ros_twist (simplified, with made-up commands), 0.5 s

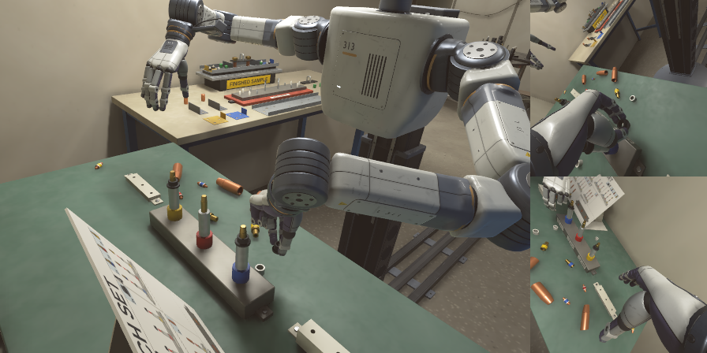R 465 -302 231, 0 0 -100, 86 50 0, 96, tips 15 -12 123, 21 106 124, 4 106 125, -13 107 122, -28 104 102. L 508 149 99, 0 0 -100, 50 87 0, 13, tips 15 -32 124, 23 -59 125, 6 -60 125, -10 -42 56, -22 -42 52. Base. Camera 879 488 502, -60 -64 -48, -75 66 7

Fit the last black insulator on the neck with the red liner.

right_twist: {linear: {x: 0.000, y: 0.000, z: 0.000}, angular: {x: 0.00, y: 0.00, z: 0.00}}
right_gripper: {position: 0.096}
right_thumb: {thumb_x: 0.000, thumb_y: 0.000, thumb_z: 0.000}
right_index: {index_x: 0.000, index_y: 0.000, index_z: 0.000}
right_middle: {middle_x: 0.000, middle_y: 0.000, middle_z: 0.000}
right_ring: {ring_x: 0.000, ring_y: 0.000, ring_z: 0.000}
right_little: {little_x: 0.000, little_y: 0.000, little_z: 0.000}
left_twist: {linear: {x: 0.099, y: -0.196, z: 0.129}, angular: {x: 0.00, y: 0.00, z: 0.00}}
left_gripper: {position: 0.000}
left_thumb: {thumb_x: 0.000, thumb_y: 0.000, thumb_z: 0.000}
left_index: {index_x: 0.000, index_y: 0.000, index_z: 0.000}
left_middle: {middle_x: 0.000, middle_y: 0.000, middle_z: 0.000}
left_ring: {ring_x: 0.000, ring_y: 0.000, ring_z: 0.000}
left_little: {little_x: -0.001, little_y: -0.001, little_z: -0.002}
cmd_vel: {linear: {x: 0.000, y: 0.000}, angular: {z: 0.000}}
